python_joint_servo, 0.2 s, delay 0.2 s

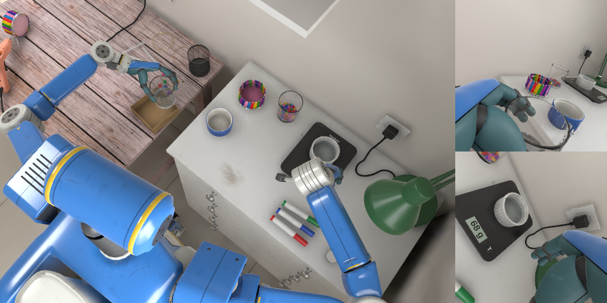R joints 59 83 -51 128 -114 93 -131, 479 -310 1040, -22 -37 -90, 97 -1 -23, 96, tips 15 -12 123, 21 106 124, 4 106 125. L joints 7 61 -8 92 125 -64 -6, 493 286 950, -29 -81 -50, -94 34 0, 65, tips 16 -7 124, 21 -87 125, 4 -89 125. Torso joints 621. Camera 69 -249 2164, 29 19 -94, 58 -81 2
right.servo_j([1.037, 1.455, -0.884, 2.238, -1.996, 1.631, -2.289])
right.gripper.move(0.096)
right.move_thumb(0.015, -0.012, 0.123)
right.move_index(0.021, 0.106, 0.124)
right.move_middle(0.004, 0.106, 0.125)
left.servo_j([0.126, 1.071, -0.142, 1.601, 2.179, -1.117, -0.112])
left.gripper.move(0.065)
left.move_thumb(0.016, -0.007, 0.124)
left.move_index(0.021, -0.087, 0.125)
left.move_middle(0.004, -0.089, 0.125)
torso.move(0.621)

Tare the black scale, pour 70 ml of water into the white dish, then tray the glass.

right.servo_j([1.036, 1.457, -0.883, 2.239, -1.996, 1.630, -2.290])
left.servo_j([0.078, 1.009, -0.142, 1.409, 2.196, -1.217, -0.326])
left.gripper.move(0.050)
left.move_thumb(0.021, -0.056, 0.110)
left.move_index(0.021, -0.054, 0.119)
left.move_middle(0.005, -0.068, 0.121)
